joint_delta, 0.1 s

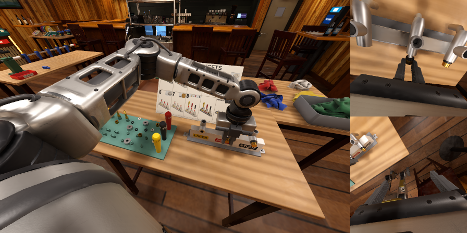R joints 118 61 -89 107 112 -111 50, 377 -281 310, 0 0 -100, 0 -100 0, 110. L joints 97 20 -106 93 95 -72 90, 448 35 87, 3 -5 -100, 30 -95 6, 17. Torso joints 461. Base. Head 34 42. Camera 109 47 461, 61 42 -67, 57 -82 0

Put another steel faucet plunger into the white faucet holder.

L497502500485500499484483 B500500500 E499500
